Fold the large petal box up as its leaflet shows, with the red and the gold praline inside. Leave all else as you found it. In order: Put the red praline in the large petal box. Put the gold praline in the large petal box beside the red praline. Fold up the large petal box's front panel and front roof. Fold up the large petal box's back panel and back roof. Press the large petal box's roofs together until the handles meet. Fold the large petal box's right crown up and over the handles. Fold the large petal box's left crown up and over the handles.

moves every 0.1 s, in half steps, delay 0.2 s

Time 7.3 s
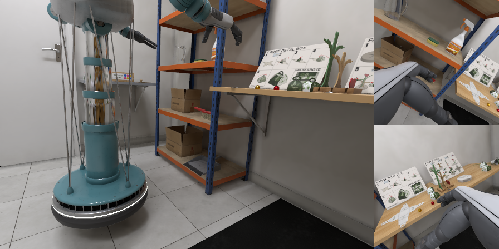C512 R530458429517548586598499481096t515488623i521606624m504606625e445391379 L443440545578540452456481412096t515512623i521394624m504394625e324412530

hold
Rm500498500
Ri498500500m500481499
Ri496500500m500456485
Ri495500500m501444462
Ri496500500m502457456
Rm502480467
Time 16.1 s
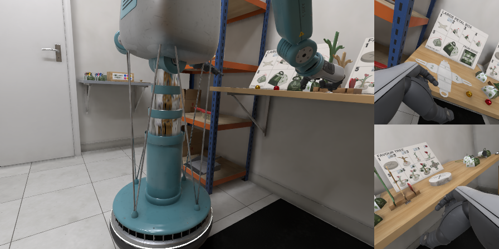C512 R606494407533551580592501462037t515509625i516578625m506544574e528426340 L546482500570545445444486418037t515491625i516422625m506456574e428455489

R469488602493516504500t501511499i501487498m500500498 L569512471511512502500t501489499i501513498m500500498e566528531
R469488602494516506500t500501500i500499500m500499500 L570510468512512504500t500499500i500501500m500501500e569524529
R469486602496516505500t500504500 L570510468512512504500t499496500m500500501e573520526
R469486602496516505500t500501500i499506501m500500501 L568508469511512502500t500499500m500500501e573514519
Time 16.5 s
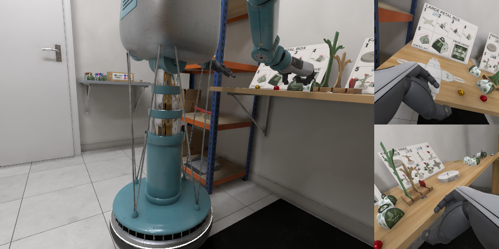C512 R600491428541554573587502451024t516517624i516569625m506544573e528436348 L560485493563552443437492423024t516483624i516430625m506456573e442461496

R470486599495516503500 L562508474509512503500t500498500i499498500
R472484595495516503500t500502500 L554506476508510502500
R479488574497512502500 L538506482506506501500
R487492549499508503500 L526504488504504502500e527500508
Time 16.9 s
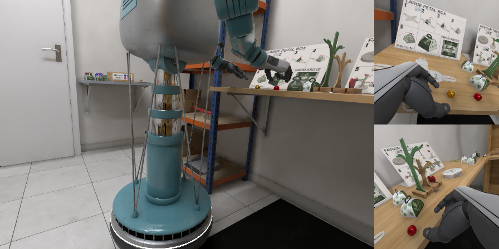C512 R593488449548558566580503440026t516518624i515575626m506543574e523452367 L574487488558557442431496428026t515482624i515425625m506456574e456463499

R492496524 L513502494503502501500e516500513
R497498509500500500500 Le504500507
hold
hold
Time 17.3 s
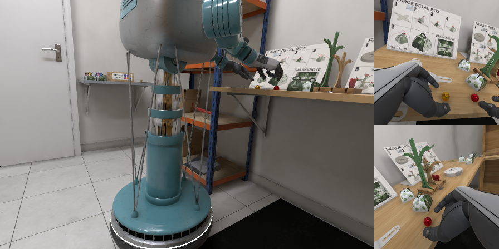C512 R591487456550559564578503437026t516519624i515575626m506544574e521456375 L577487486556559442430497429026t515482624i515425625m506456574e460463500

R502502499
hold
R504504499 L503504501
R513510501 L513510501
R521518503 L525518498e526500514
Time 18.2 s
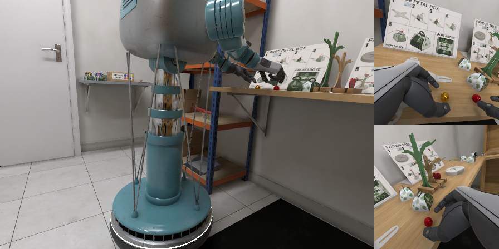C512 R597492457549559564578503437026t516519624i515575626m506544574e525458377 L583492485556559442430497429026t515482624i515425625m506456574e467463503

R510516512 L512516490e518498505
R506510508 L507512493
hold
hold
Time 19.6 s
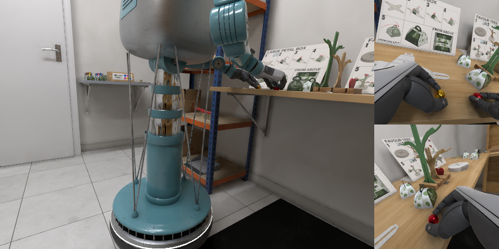C512 R601497460549559564578503437010t515529624i516565625m506544573e527459381 L587497483557559442430497429010t515471624i516435625m506456573e471462504

Ri500496499m500500497 Lm500500497
Lm500500497
Rt500504499
R500498500 L500498500
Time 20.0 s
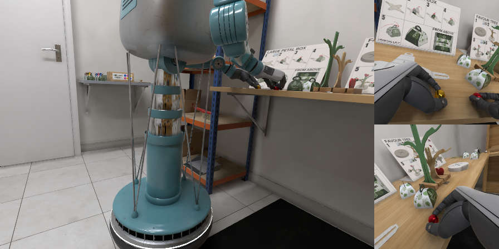C512 R601497460550559564578503437010t515529624i515564625m506544569e527459381 L587496483557559442430498429009t515470624i516435626m506456569e471462504

R499490503 L498490501
R499476510 L494476506
R498460526 L481462518
R494454545500496500500 L463452531
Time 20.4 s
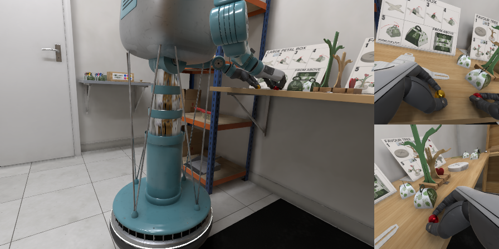C512 R600494461549559564578503437009t515529624i515564625m506544569e527459381 L587494483556559442430497429009t515470624i515435626m506456569e470463505

R494458567500484500500 L445454548
R491470578500470500500 L434462560e434498560
R494488578500456500500 L426476566499498498500e425492564
R496500577500446500500 L421488569501496497500
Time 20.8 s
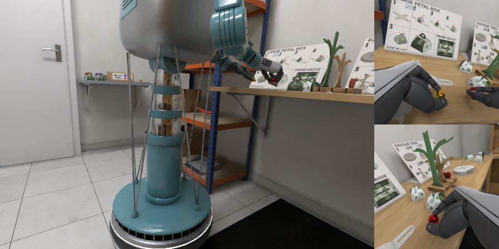C512 R599486472544559568583503444009t515529624i515564625m506544569e531461387 L578486491556559442430497429009t515470624i515436626m506456568e459463514

R496504577500442500500 L419494570501496497500
R496506570500446500500 L426496566
R496504555501456502500 L443498552500498500500
R499504542501466502500 L457500540500498500500
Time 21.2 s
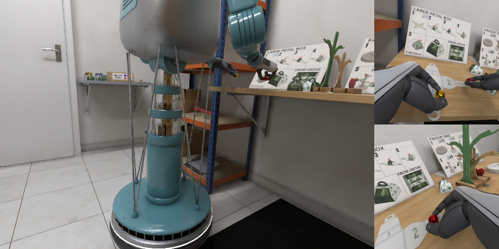C512 R596486491512559580599502483009t515529624i515564625m506544569e546458387 L559483507559558444432498427009t515470624i515436626m506456568e441459526

R498502540502470499500e569474507 L463500534501498497500
R494500545502470499500e615444510 L463498534501498497500
R497500543501470502500e645414519 L461498535
R503504534498472501500e632404533 L461498535500498500500
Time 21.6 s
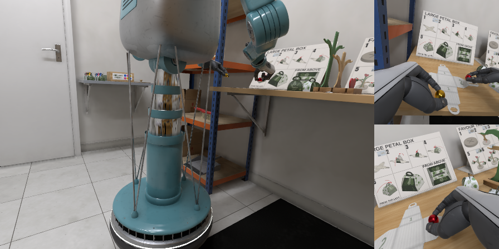C512 R594487500495558581600502504009t515529624i515564625m506544569e563451389 L551483515560558445433499426009t515470624i515436626m506456568e432454531

R504506531498472501500e597416541 L461500535
R502504532498474501500e564436542 L463500531500498500500
R501504531498476501500e541456537 L467500526500498500500
R498502523498482501500e525474527 L477498520
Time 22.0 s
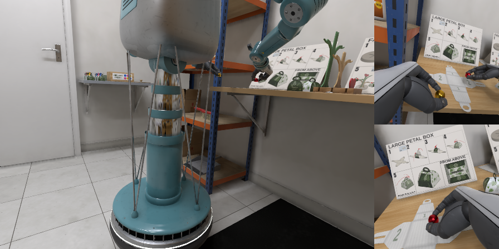C512 R594487508478558578597502525009t515529624i515564625m506544569e584435397 L542482522561558446434499425009t515470624i515436626m506456568e424448536

R499500510e510488512
hold
R500500500
L500502500
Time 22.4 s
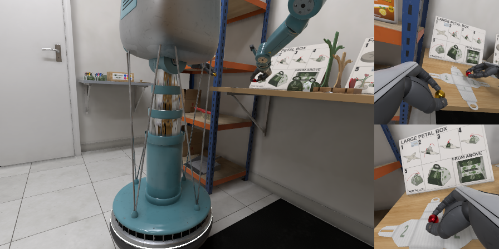C512 R593488511470559575594503534009t515529624i515564625m506544569e588431400 L539482526561558446434500425009t515470624i515436626m506456568e421445537

R499506503
R497516507
R494528509
R492536513
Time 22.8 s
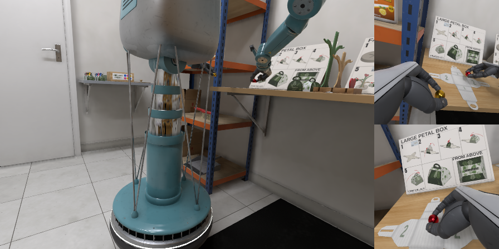C512 R593490512470559575594503534009t515529624i515564625m506544569e587432401 L539482525561558446434500425009t515470624i515436626m506456568e421445537

R495534511
R497524507
R498512501
R500504500
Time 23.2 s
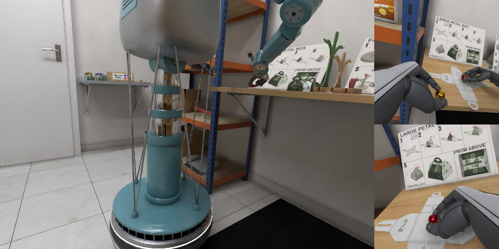C512 R592496514470559575594503534009t515529624i515564625m506544569e583437404 L539482526561558446434500425009t515470624i515436626m506456568e421445537

hold
hold
Rt500502500i500498500
Rt500501500i500501500
R500500500t500499500
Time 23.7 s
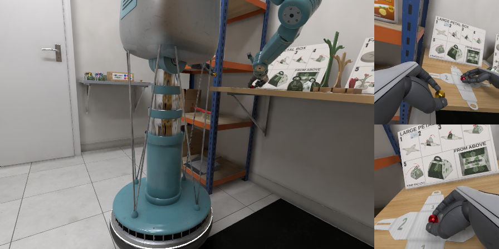C512 R592496514470559575594503534009t515529624i515564625m506544569e583437404 L538482525561558446434500425009t515470624i515436626m506456568e421445537

Rt500499500i500502500
Rt500498500i500503500
Rt500497500i500504500
Rt500491500i499511500m500500502
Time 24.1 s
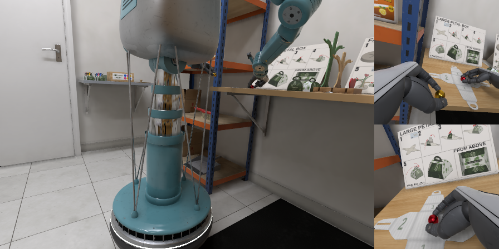C512 R592496514470559575594503534012t515527624i516565625m506544569e583437404 L539482526561558446434500425009t515470624i515436626m506456568e421445537

Ri499512500m500499503
Ri499511500m500499503
Ri500508500m500500503
Rm500501503
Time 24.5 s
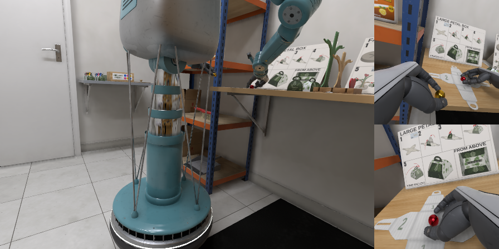C512 R592496514470559575594503534025t515519624i515576625m506543571e583437404 L538482525561558446434500425009t515470624i515436626m506456568e421445537

hold
R500500500500498500500i500501500
R500498500i499499500
R499494503503496493500i499497500
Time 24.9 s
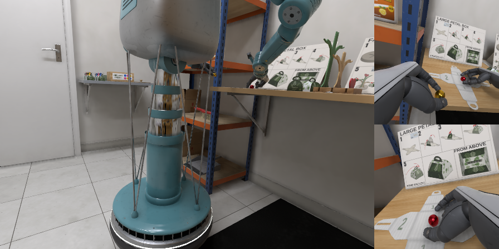C512 R592496514470559575594503535028t515518624i515580625m506544574e583437404 L539482525561558446434500425009t515470624i515436626m506456568e421445537

R496492508506490487500i500496500
R493492514509482477500
R490492518513476470500i500498500
R492496517513476470500
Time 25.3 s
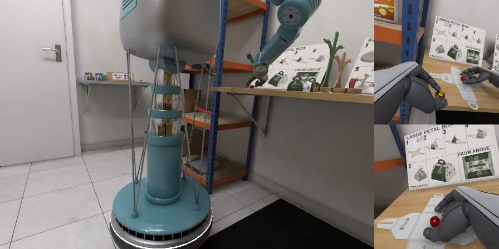C512 R591495516470559575591493542027t515518624i515577625m506544574e581439404 L539482525561558446434500425009t515470624i515436626m506456568e421445537

R492502513509482477500i500499500
R496508505505490485500
R498510501
R496510498
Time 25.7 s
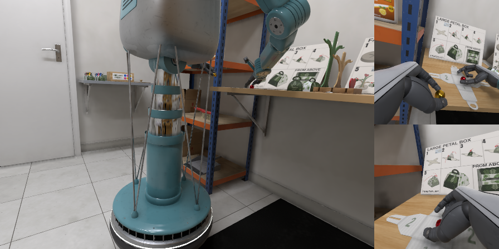C512 R590494518470559575581474552026t516519624i515576625m506544574e573447404 L538482525561558446434500425009t515470624i515436626m506456568e421445537

R489510498
R478508493t496498500
R461506485t495496500
R450504478t494493501
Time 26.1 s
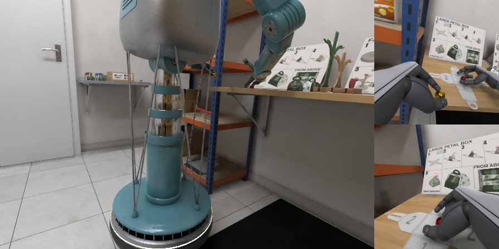C512 R588495517470559575581474552021t519523624i515576625m506544574e572448403 L539482525561558446434500425009t515470624i515436626m506456568e421445537

R445504474t493492501
R445506474t493491501
R445506474t493491501
R452506479t492489501
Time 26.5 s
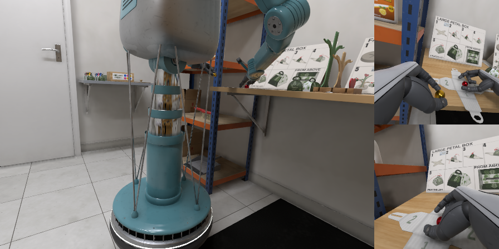C512 R578495513471558576581473552021t517524624i515576625m506544574e571448397 L538482525561558446434500425009t515470624i515436626m506456568e421445537

R465508483
R478508488t492488500
Rt492487500
Rt492487500
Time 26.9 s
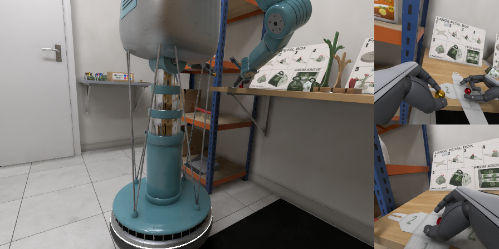C512 R571495509471558576581473552023t516522624i515576625m506544574e570448394 L538482525561558446434500425009t515470624i515436626m506456568e421445537

Rt492487500
Rt491486500
R495508496t497501501i500495500
R495504496t498509500i500489500
R495494496t499510500i500489500 L508500497
R499482498t498501500i500498500 L524504493500504500500
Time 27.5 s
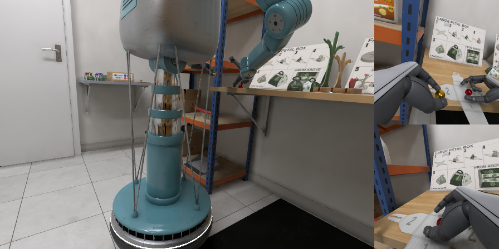C512 R571495509470558576581474552021t517523624i515573625m506544574e570448393 L538482525561558446434500425009t515470624i515436626m506456568e421445537

R504470492498498501500t500503499i500497499m500500498 L551510486500510500500
R511464483496496508500t500503499i500497499m500500497 L577514478499514503500
R519476471488492518500t500504500i500496500m500499500 L592516473499518503500
R526500459480484532500m500500502 L597518469499518503500e611516534
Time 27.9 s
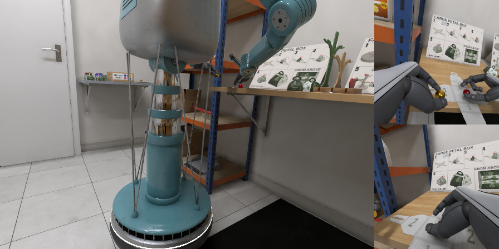C512 R571490508469559575581475553011t515528624i515566625m506544573e575443391 L546484523559558443431499428009t515470624i515436626m506456568e432449541

R529514457477482537500t500499500i500501500m500500502e568416501 L586514474499516503500e601508527
R526516464479484533500t500502499i500497499m500500499e558424512 L566510480499512503500e578502516
R520510475485490522500t500501500i500499500m499500500e535450513 L540506488501508502500
Rt500503500i500497500m500500498 Lt499496499
